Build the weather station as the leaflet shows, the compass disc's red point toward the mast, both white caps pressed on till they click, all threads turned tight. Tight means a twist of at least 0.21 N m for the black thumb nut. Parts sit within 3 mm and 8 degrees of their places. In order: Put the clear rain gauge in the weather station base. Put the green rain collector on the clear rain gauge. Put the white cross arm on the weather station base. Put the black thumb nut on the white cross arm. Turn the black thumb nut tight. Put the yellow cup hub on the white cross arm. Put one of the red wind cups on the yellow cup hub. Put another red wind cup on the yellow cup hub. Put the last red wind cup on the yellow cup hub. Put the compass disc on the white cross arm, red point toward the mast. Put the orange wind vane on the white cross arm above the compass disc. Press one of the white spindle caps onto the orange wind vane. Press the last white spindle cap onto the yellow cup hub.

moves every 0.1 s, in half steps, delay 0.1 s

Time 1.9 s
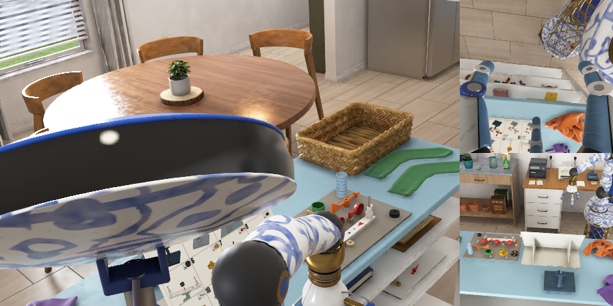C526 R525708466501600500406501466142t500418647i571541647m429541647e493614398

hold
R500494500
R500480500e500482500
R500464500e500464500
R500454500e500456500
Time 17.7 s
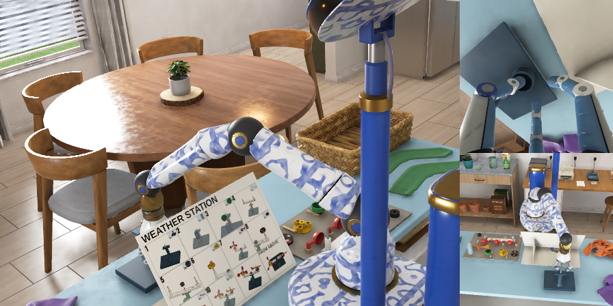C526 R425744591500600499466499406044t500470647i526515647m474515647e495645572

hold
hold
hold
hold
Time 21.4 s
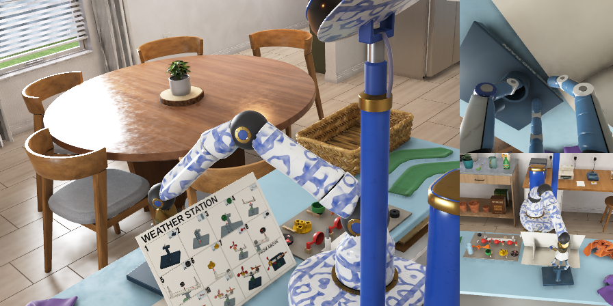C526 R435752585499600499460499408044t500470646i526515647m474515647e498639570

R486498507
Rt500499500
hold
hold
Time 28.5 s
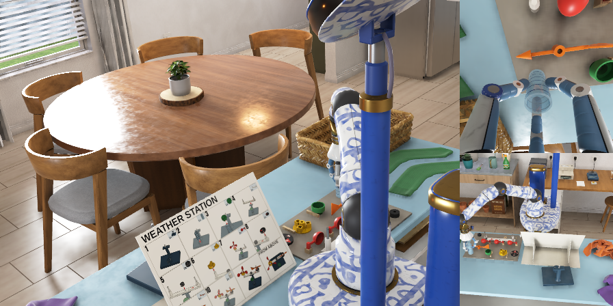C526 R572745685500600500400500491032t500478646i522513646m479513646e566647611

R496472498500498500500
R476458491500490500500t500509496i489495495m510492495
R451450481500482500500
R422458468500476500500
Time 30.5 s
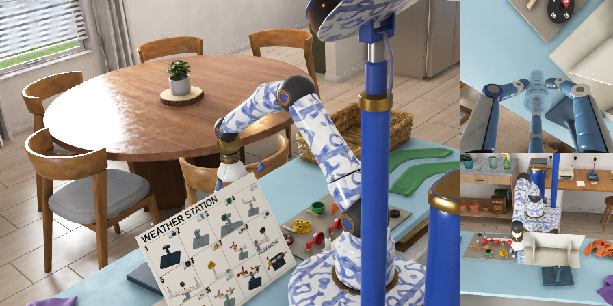C526 R479730637500600500448500415032t500478646i522513646m478512646e529625587

R412498421500472500500
R412496419500472502500
R414496419500472502500
R414498421500470500500
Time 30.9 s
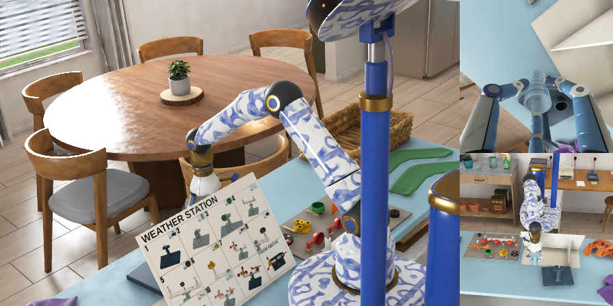C526 R460729619500600500467500405032t500478646i522513646m478512646e521626582

R414500421498470500500
R418502426498474500500
R427506432500476500500
R447512449500480502500
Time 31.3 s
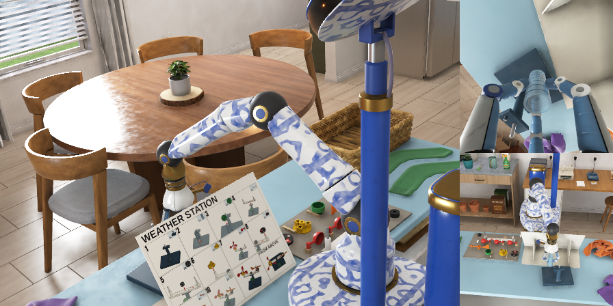C526 R441729601501600499488499401032t500478646i522513646m478512646e511630577

R468514468500488502500i485490493m516491492
R487508487
R496502498
hold
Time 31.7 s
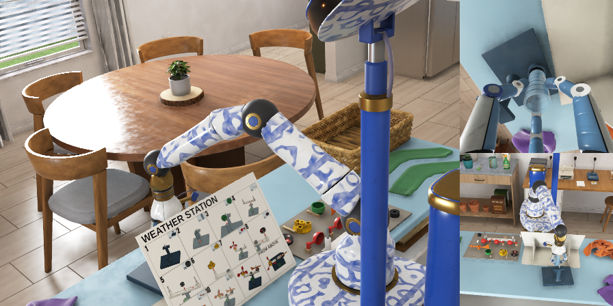C526 R435732595501600499496499400032t500478647i522512646m479513646e505634575

hold
R500512498502500500500t500509497i490493496m510493496
R500524498504500500500t500509496
R502522500
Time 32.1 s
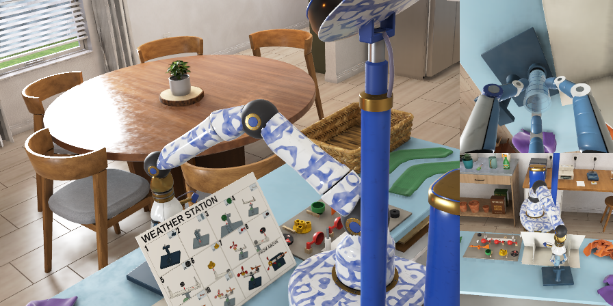C526 R435733595501600500496500400033t500477647i522512646m479513646e505634575

R502512500t500510496i489494496
R500508500
R500508500
R500504500
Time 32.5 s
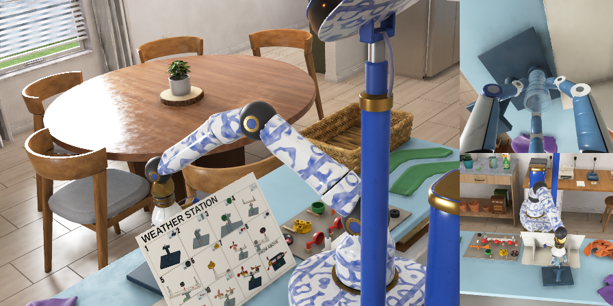C526 R435737595501600501496501400033t500478647i522513646m478513646e504635575

hold
hold
R500510500
R500522500
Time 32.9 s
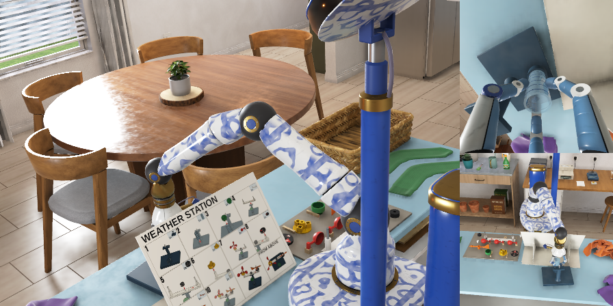C526 R435737595501600501496501400033t500478647i522513646m478513646e504635575

R500522500
R502516500
R502510500
hold
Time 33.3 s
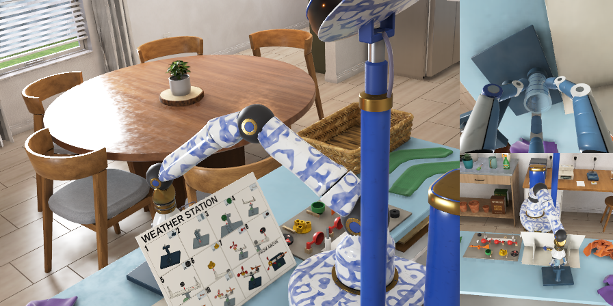C526 R435742595501600501496501400033t500478647i522513646m478513646e503637576

R500500500
Ri488493495m511492495
Rt500508497i491495496m509494496
Rt500503499i497498499m503498499
Rt500499500i501500500m500501500
Rt500499500i501501500m499501500
Rt500498500i502501500m498501500
Rt500498500i502501500m498501500
Rt500493500i505503500m495502500
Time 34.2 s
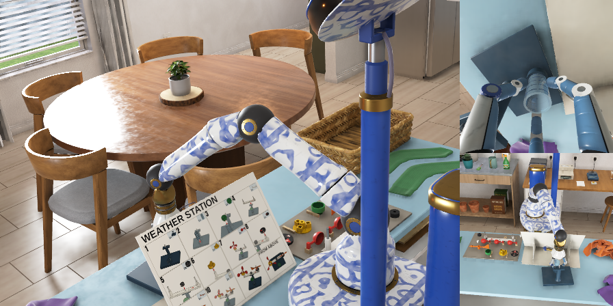C526 R435742595501600501496501400037t500475647i524514646m476514646e503638576

Ri504502500m496502500
Ri502501500m498501500
hold
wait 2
R500486500t500494500i504503500m495503500
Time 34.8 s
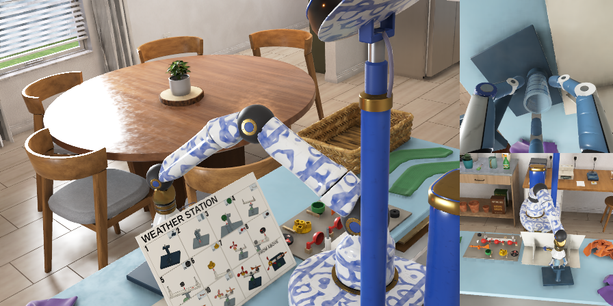C526 R435742595501600501496501400047t500469647i528516646m473516646e503638576

R500470500t500492500i506504500m493504500
R500454500
R504444502
R521442519498506500500
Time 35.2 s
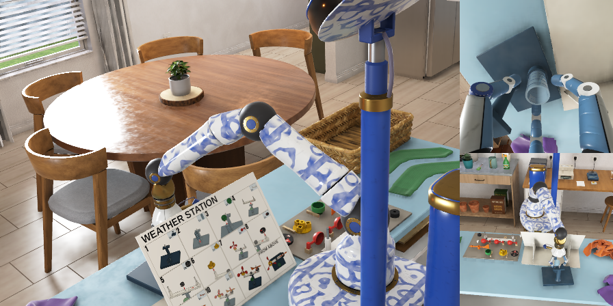C526 R435736595501600501496501400060t500462647i532519646m467519646e504635575

R546450540498512500500
R571470564500518500500
R586490577500520500500
R590504583498520500500e545482522
